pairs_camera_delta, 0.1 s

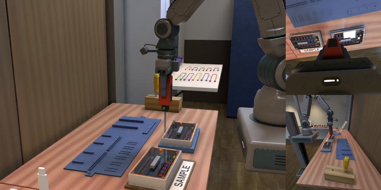R 83 -13 1108, 0 97 24, 36 -23 91, 42. Base. Camera 470, 0 -97 -24

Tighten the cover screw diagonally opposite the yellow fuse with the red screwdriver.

position x=+0 y=+4 z=+1 grip=-11 | base forward=+0 left=+0 turn_left=+0.0
